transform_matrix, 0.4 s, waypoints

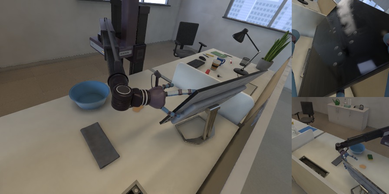R 248 933 315, -91 41 -12, 42 91 -4, 142, tips 0 -82 147, 69 48 146, -70 41 147. Camera 687 1126 653, -59 -51 -63, -73 67 14
matrix: -0.089 0.416 -0.905 0.248 0.089 0.908 0.408 0.933 0.992 -0.044 -0.118 0.315; gripper: 0.142; thumb: 0.000 -0.082 0.147; index: 0.069 0.048 0.146; middle: -0.070 0.041 0.147

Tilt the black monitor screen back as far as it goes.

matrix: -0.143 0.459 -0.877 0.240 0.024 0.887 0.460 0.926 0.989 0.045 -0.138 0.312; gripper: 0.137; index: 0.071 0.052 0.143; middle: -0.065 0.033 0.150
